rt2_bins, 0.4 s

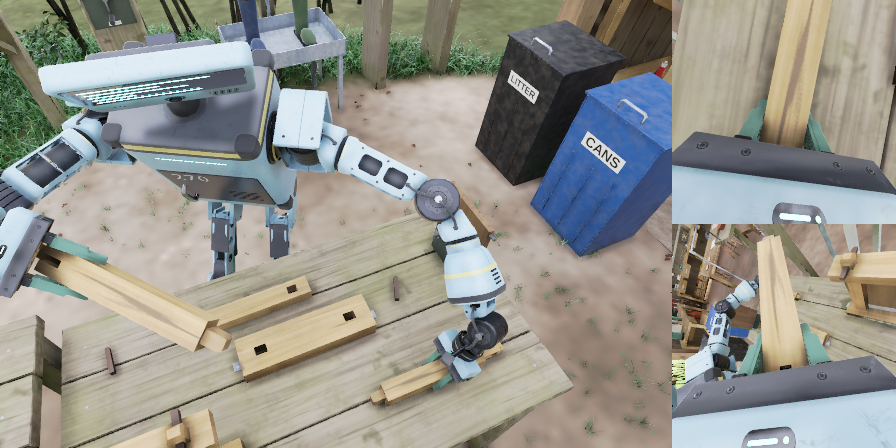R 551 25 551, -7 79 -61, 81 -31 -50, 45. L 433 614 18, 24 -44 -87, -87 -49 0, 45. Base. Camera 824 435 1071, -62 -10 -78, -14 99 -1

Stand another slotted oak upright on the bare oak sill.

0 128 128 128 128 128 128 174 128 128 165 128 128 128 174 128 128 128
